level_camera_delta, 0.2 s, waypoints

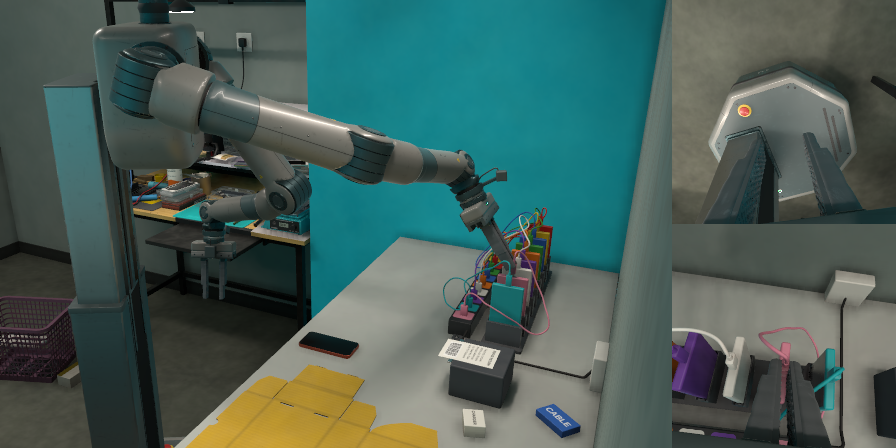R 409 596 1348, 50 83 -25, -44 0 -90, 7. L -380 869 1730, -2 97 -23, 100 0 -10, 40. Base. Camera 1605, 0 35 94, 100 0 0

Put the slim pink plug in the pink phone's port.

R504503499500500500493 L500500500500500500500 B500500500
